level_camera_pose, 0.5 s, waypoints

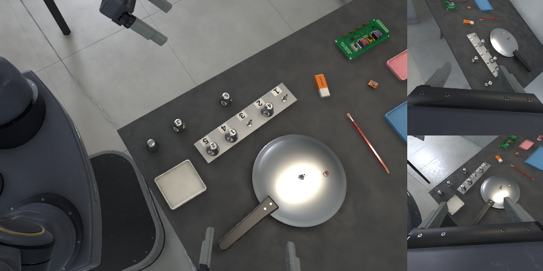R 73 579 27, 11 65 75, 98 3 -17, 110. L -78 647 463, 76 62 -21, -4 -27 -96, 92. Camera 874, 1 95 32, 100 -1 0
R518645257511565575598503483110 L481662366576562479496473404092

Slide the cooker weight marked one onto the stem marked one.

R518645256 L505687330570572496503492400046
